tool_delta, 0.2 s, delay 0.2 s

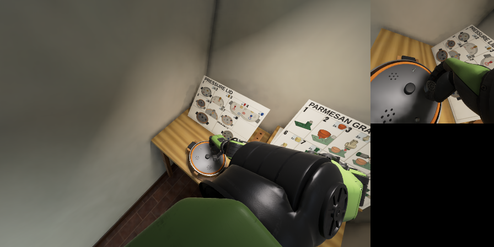R 158 723 346, -1 100 1, -25 -2 97, 28, tips 15 26 124, 24 68 125, 6 69 125, -10 42 56. Base. Head -37 54. Camera 812, 0 81 58, 100 0 0

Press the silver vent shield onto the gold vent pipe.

R500500502500500500485t501518495i499491497m500492497r500500500 B500500500
